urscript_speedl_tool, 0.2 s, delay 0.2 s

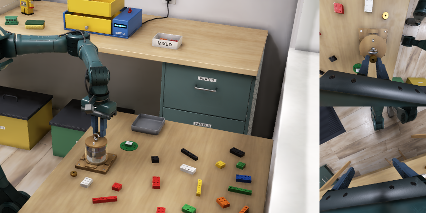R -515 781 1093, 0 100 0, 43 0 90, 110. L -165 838 1399, 0 100 0, -89 0 46, 20. Base. Camera 946, 2 46 89, 100 -5 0

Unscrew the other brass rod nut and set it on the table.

speedl(in_tool([0.000, 0.000, 0.000, 0.00, 0.00, 0.00]), a=5) # right
rq_move(0) # right
speedl(in_tool([0.001, 0.011, -0.012, -0.01, 0.00, -2.14]), a=5) # left
rq_move(255) # left
set_base([0.000, 0.000, 0.00])
